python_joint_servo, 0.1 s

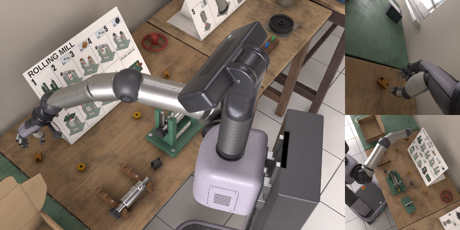R joints 113 -8 -5 59 52 -25 -62, 676 -62 83, 2 0 -100, 89 46 2, 35, tips 13 15 104, 18 63 105, 3 64 105, -11 64 102. Torso joints 733. Base. Camera 59 537 1241, 14 -57 -81, -97 -24 0
arm.servo_j([1.967, -0.143, -0.093, 1.028, 0.905, -0.441, -1.081])
arm.gripper.move(0.035)
arm.move_thumb(0.013, 0.015, 0.104)
arm.move_index(0.018, 0.063, 0.105)
arm.move_middle(0.003, 0.064, 0.105)
arm.move_ring(-0.011, 0.064, 0.102)
torso.move(0.733)
base.move(0.000, 0.000, 0.000)

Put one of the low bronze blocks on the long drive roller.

arm.servo_j([1.927, -0.162, -0.128, 0.970, 0.890, -0.475, -1.030])
arm.gripper.move(0.036)
arm.move_middle(0.003, 0.063, 0.105)
